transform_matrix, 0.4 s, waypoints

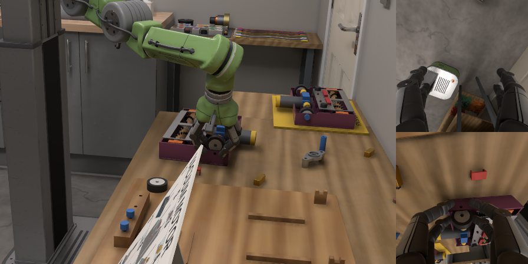R 489 -430 53, -4 38 -92, -99 8 7, 26, tips 18 -21 146, 18 21 146, -18 26 147, -18 -26 147. L 90 528 85, 0 0 -100, 92 39 0, 126, tips 18 74 147, 18 -74 147, -18 -74 147, -18 74 147. Base. Camera 558 -1608 524, -9 93 -35, 99 11 4
right matrix: -0.097 -0.995 -0.036 0.489 -0.922 0.076 0.379 -0.430 -0.374 0.070 -0.925 0.053; gripper: 0.026; thumb: 0.018 -0.021 0.146; index: 0.018 0.021 0.146; middle: -0.018 0.026 0.147; ring: -0.018 -0.026 0.147
left matrix: -0.394 0.919 -0.002 0.090 0.919 0.394 0.005 0.528 0.005 0.000 -1.000 0.085; gripper: 0.126; thumb: 0.018 0.074 0.147; index: 0.018 -0.074 0.147; middle: -0.018 -0.074 0.147; ring: -0.018 0.074 0.147
base: 0.000 0.000 0.000

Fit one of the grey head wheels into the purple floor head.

right matrix: -0.095 -0.995 -0.036 0.490 -0.923 0.074 0.378 -0.430 -0.373 0.069 -0.925 0.042; index: 0.018 0.021 0.147; middle: -0.018 -0.014 0.128; ring: -0.018 0.015 0.128
left matrix: -0.393 0.919 -0.001 0.090 0.919 0.393 0.003 0.528 0.003 0.000 -1.000 0.085
